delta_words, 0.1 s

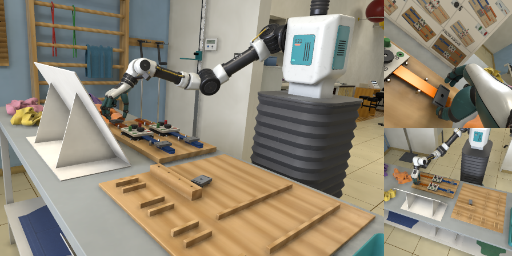R -296 251 1140, 0 100 -1, -75 -1 -66, 55, tips 15 11 125, 24 82 126, 6 81 125, -10 41 64, -21 40 59. Base. Camera 315, 2 24 97, 100 -7 0

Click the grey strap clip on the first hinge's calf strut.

R right 0 close 16t500512500i500488500m500488500r500499502l500499501 B500500500
